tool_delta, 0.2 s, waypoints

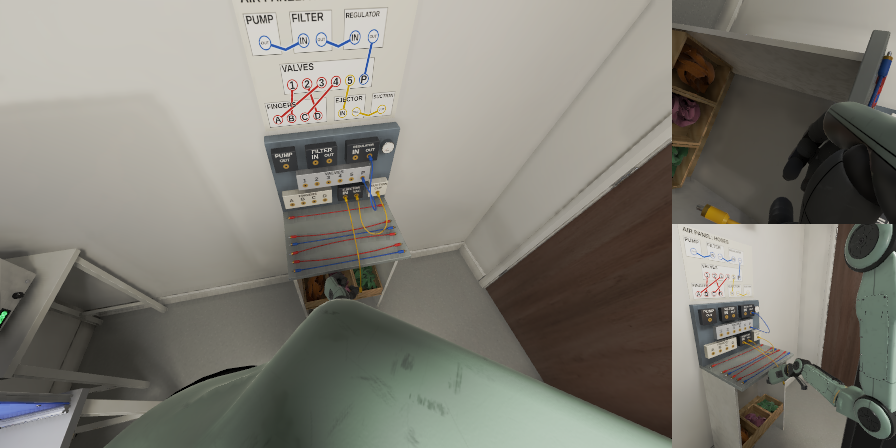R 51 868 379, 58 54 61, -80 24 54, 10, tips 22 36 129, 24 77 131, 8 52 89, -14 49 80. Base. Head -65 52. Camera 1625, 0 79 62, 100 0 0

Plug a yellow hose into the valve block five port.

R507486515494497499501t500500500i500500500m500501500r500500500 B500500500 E501500
